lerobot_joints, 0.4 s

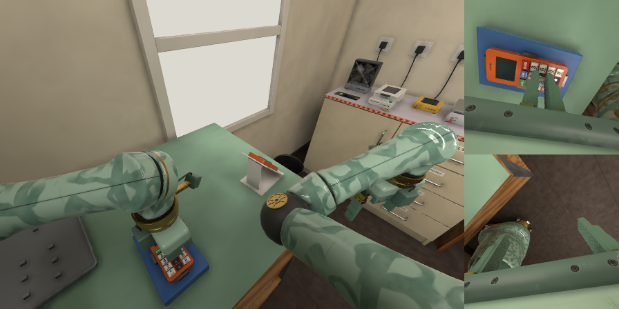R joints 73 -21 66 120 50 149 29, 402 -424 47, 0 0 -100, 2 -100 0, 110. L joints 90 25 -81 120 123 -122 -104, 404 63 63, 0 0 -100, -86 -51 0, 10. Torso joints 219. Base. Camera 204 -18 462, 75 -17 -63, -21 -98 0
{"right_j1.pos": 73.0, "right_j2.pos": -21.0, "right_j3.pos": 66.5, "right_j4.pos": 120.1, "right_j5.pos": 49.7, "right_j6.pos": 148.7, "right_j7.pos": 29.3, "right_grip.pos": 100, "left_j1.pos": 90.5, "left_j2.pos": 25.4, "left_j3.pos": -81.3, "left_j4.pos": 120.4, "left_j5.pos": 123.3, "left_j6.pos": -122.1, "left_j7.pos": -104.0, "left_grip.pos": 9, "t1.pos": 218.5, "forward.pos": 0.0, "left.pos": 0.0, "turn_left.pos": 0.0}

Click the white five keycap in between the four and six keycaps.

{"right_j1.pos": 73.0, "right_j2.pos": -20.9, "right_j3.pos": 66.5, "right_j4.pos": 120.1, "right_j5.pos": 49.7, "right_j6.pos": 148.7, "right_j7.pos": 29.3, "right_grip.pos": 100, "left_j1.pos": 89.6, "left_j2.pos": 25.5, "left_j3.pos": -81.1, "left_j4.pos": 120.5, "left_j5.pos": 122.7, "left_j6.pos": -122.1, "left_j7.pos": -105.1, "left_grip.pos": 0, "t1.pos": 218.5, "forward.pos": -0.1, "left.pos": 0.1, "turn_left.pos": 0.0}
